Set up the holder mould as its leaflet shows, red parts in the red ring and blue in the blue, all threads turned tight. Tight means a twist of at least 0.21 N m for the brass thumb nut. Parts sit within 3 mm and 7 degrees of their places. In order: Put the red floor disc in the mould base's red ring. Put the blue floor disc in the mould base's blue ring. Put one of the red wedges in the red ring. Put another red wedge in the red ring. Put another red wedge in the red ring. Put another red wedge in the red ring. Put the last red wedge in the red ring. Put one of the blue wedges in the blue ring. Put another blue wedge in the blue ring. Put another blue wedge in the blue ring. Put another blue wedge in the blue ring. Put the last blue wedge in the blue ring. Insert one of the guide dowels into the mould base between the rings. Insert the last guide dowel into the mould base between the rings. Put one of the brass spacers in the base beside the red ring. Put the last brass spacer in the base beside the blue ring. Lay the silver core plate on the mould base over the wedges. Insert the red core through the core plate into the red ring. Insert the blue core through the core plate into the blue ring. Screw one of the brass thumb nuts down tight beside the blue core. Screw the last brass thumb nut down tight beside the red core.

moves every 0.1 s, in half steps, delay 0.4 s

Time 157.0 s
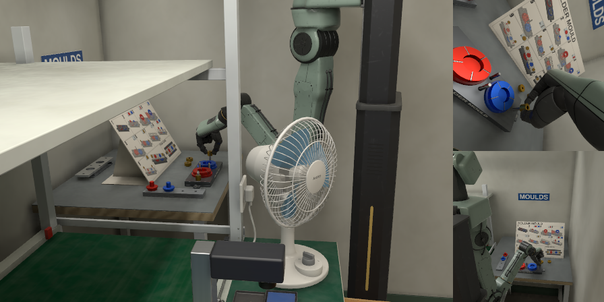C516 R479624691501591541402493520006t519538648i521571650m508554576r486551567e559619615

R500508500
R500518500t502507498i501494498
R502522499t500502499i500498499
R500520500t500499500i500501500
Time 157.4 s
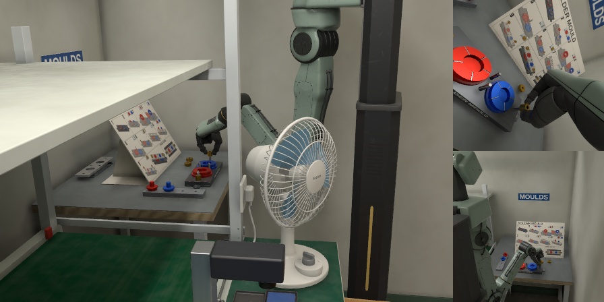C516 R479624691501591541402492520006t520538648i521571650m508554576r486551567e559619615

R500522500
R499520498t500499500i500501500
R500512500t500499500i500501500
R500502500t500497500i499503500
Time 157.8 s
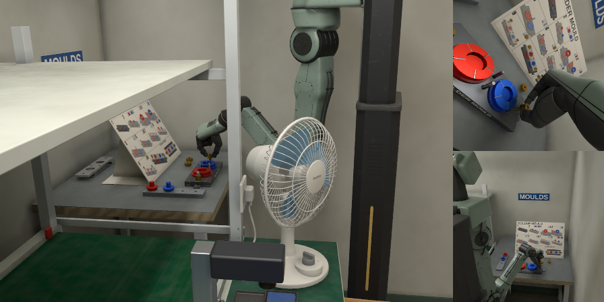C516 R479628691501591541402492520007t520537648i521572650m508554576r486551567e561620613

R500488500t500497500i499504500
R500474500t500499500m500500502r500499504
R499462498t500501500m500501505r501497507
R496454493i500501500m500499505r501497508
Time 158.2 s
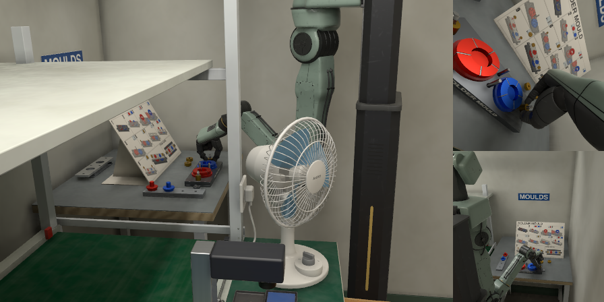C516 R479631691501591541402493520009t520536648i521573650m508554576r486551567e562620612

R485450480m499499509r500499507
R472450465503500497500m499499505r500500505
R457460447506500494500m499501504r500500504
R444472430506500492500m500500503
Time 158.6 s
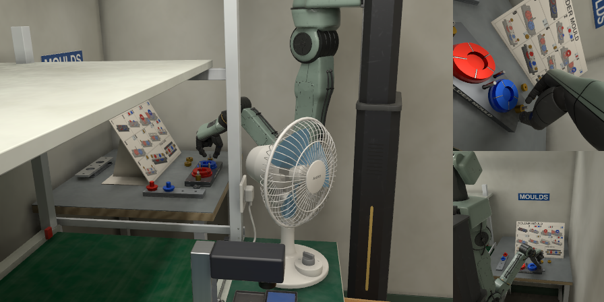C516 R479625691501591541402492520012t520534648i521577650m509554579r486549572e559619615

R440486425508500491500m500500503
R440498427510500491500
R438502426509500489500m500500502
R433506425508498487500
